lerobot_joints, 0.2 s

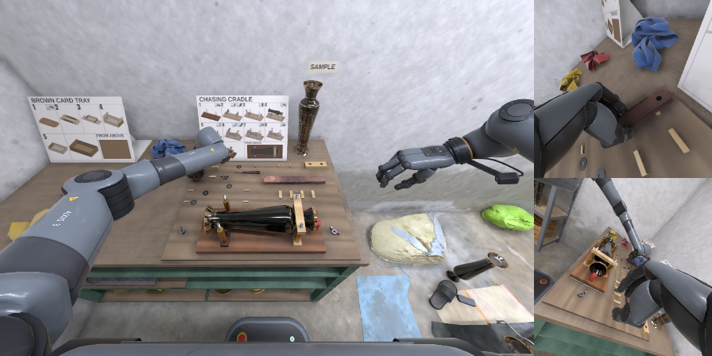R joints 0 90 6 103 139 -75 -71, 461 -352 222, 5 23 -97, 17 96 24, 30, tips 17 24 123, 26 70 125, 6 70 125, -13 40 66. L joints 65 39 -77 61 53 -94 129, 679 308 35, 0 -1 -100, 0 -100 1, 18, tips 16 -28 123, 25 -62 125, 6 -63 124, -13 -42 57. Torso joints 627. Base. Head 0 47. Camera 129 1 601, 68 0 -73, 0 -100 0
{"right_j1.pos": 0.2, "right_j2.pos": 90.4, "right_j3.pos": 5.8, "right_j4.pos": 103.5, "right_j5.pos": 138.9, "right_j6.pos": -75.4, "right_j7.pos": -70.6, "right_grip.pos": 31, "right_thumb_x.pos": 16.9, "right_thumb_y.pos": 23.7, "right_thumb_z.pos": 123.1, "right_index_x.pos": 25.6, "right_index_y.pos": 70.1, "right_index_z.pos": 124.8, "right_middle_x.pos": 5.6, "right_middle_y.pos": 70.4, "right_middle_z.pos": 124.7, "right_ring_x.pos": -13.1, "right_ring_y.pos": 40.4, "right_ring_z.pos": 66.4, "left_j1.pos": 64.8, "left_j2.pos": 38.9, "left_j3.pos": -77.2, "left_j4.pos": 61.4, "left_j5.pos": 53.2, "left_j6.pos": -93.5, "left_j7.pos": 129.4, "left_grip.pos": 19, "left_thumb_x.pos": 16.2, "left_thumb_y.pos": -27.7, "left_thumb_z.pos": 123.2, "left_index_x.pos": 24.9, "left_index_y.pos": -62.1, "left_index_z.pos": 124.7, "left_middle_x.pos": 5.6, "left_middle_y.pos": -63.2, "left_middle_z.pos": 124.4, "left_ring_x.pos": -13.5, "left_ring_y.pos": -42.0, "left_ring_z.pos": 56.9, "t1.pos": 626.6, "forward.pos": 0.0, "left.pos": 0.0, "turn_left.pos": 0.0, "pan.pos": 0.1, "tilt.pos": 47.1}

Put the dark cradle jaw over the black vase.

{"right_j1.pos": 0.7, "right_j2.pos": 90.3, "right_j3.pos": 5.4, "right_j4.pos": 103.4, "right_j5.pos": 138.7, "right_j6.pos": -75.5, "right_j7.pos": -70.5, "right_grip.pos": 32, "right_thumb_x.pos": 17.0, "right_thumb_y.pos": 23.8, "right_thumb_z.pos": 123.2, "right_index_x.pos": 25.7, "right_index_y.pos": 69.9, "right_index_z.pos": 124.8, "right_middle_x.pos": 5.6, "right_middle_y.pos": 70.3, "right_middle_z.pos": 124.7, "right_ring_x.pos": -13.3, "right_ring_y.pos": 40.5, "right_ring_z.pos": 66.0, "left_j1.pos": 68.0, "left_j2.pos": 39.5, "left_j3.pos": -83.0, "left_j4.pos": 61.6, "left_j5.pos": 58.4, "left_j6.pos": -91.2, "left_j7.pos": 130.9, "left_grip.pos": 4, "left_thumb_x.pos": 20.1, "left_thumb_y.pos": -52.3, "left_thumb_z.pos": 115.1, "left_index_x.pos": 23.9, "left_index_y.pos": -48.0, "left_index_z.pos": 119.5, "left_middle_x.pos": 5.6, "left_middle_y.pos": -49.7, "left_middle_z.pos": 118.4, "left_ring_x.pos": -13.4, "left_ring_y.pos": -42.1, "left_ring_z.pos": 56.9, "t1.pos": 626.6, "forward.pos": 0.0, "left.pos": 0.0, "turn_left.pos": 0.0, "pan.pos": 0.1, "tilt.pos": 47.1}
